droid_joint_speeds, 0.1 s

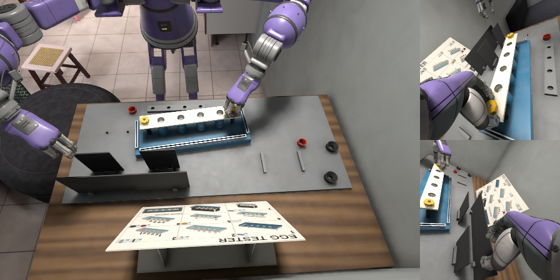R joints 123 41 -83 54 114 -74 -47, 649 -243 234, 0 0 -100, 53 85 0, 38, tips 15 20 124, 24 73 126, 6 74 125, -10 40 66. L joints 138 78 -116 116 98 -47 -11, 467 257 138, -1 1 -100, -70 71 1, 34, tips 16 -22 124, 24 -71 125, 7 -72 125, -10 -40 65. Torso joints 408. Base. Camera 966 133 797, -49 4 -87, 6 100 1

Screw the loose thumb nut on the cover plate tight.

[0.00, 0.01, 0.00, 0.02, 0.00, 0.00, 0.01, 0.60, 0.000, 0.000, 0.000, 0.000, 0.000, 0.000, 0.000, 0.000, 0.000, 0.000, 0.000, 0.000, -0.04, -0.03, 0.07, 0.53, -1.59, -0.51, 2.73, 0.64, 0.000, 0.000, 0.000, 0.000, 0.000, 0.000, 0.000, 0.000, 0.000, 0.000, 0.000, 0.000, 0.000, 0.000, 0.000, 0.00]
